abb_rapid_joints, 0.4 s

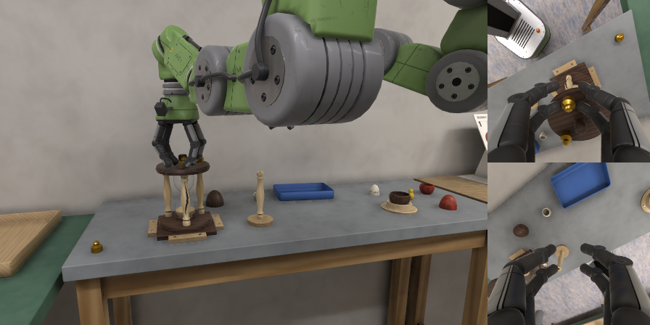R joints 0 2 97 16 116 152 -100, 543 -194 262, 0 0 -100, -80 -60 0, 37, tips 18 -27 147, 18 26 147, -18 26 147, -18 -26 147. L joints -9 3 76 35 61 -149 -71, 550 123 192, -1 0 -100, 78 62 -1, 28, tips 18 22 147, 18 -22 146, -18 -22 146, -18 22 147. Torso joints 820. Base. Camera -131 440 334, 79 -58 -20, -60 -80 -1
T_ROB_R: MoveAbsJ [-0.4,2.1,96.8,15.9,116.3,152.5,-100.2], vmax, fine, tool0;
T_ROB_R: g_MoveTo 36.5;
T_ROB_R: Set_thumb [18.4,-26.5,146.7];
T_ROB_R: Set_index [18.4,26.0,146.7];
T_ROB_R: Set_middle [-18.4,26.0,146.7];
T_ROB_R: Set_ring [-18.4,-26.0,146.7];
T_ROB_L: MoveAbsJ [-9.0,2.6,75.7,34.8,61.3,-149.1,-71.4], vmax, fine, tool0;
T_ROB_L: g_MoveTo 27.7;
T_ROB_L: Set_thumb [18.4,21.8,146.6];
T_ROB_L: Set_index [18.4,-21.9,146.5];
T_ROB_L: Set_middle [-18.4,-22.2,146.4];
T_ROB_L: Set_ring [-18.4,22.3,146.7];
Set_torso [820.0];
Set_base [0.0,0.0,0.0];

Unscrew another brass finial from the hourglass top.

T_ROB_R: MoveAbsJ [-0.4,2.3,96.9,15.7,115.9,153.0,-100.6], vmax, fine, tool0;
T_ROB_R: g_MoveTo 36.9;
T_ROB_R: Set_thumb [18.4,-26.7,146.7];
T_ROB_R: Set_index [18.4,26.3,146.8];
T_ROB_R: Set_middle [-18.4,26.3,146.8];
T_ROB_R: Set_ring [-18.4,-26.3,146.8];
T_ROB_L: MoveAbsJ [-8.5,5.7,71.3,36.1,61.0,-149.1,-109.7], vmax, fine, tool0;
T_ROB_L: g_MoveTo 16.0;
T_ROB_L: Set_thumb [18.4,14.9,146.6];
T_ROB_L: Set_index [18.4,-15.9,146.5];
T_ROB_L: Set_middle [-18.4,-15.9,146.4];
T_ROB_L: Set_ring [-18.4,15.8,146.7];
Set_torso [818.1];
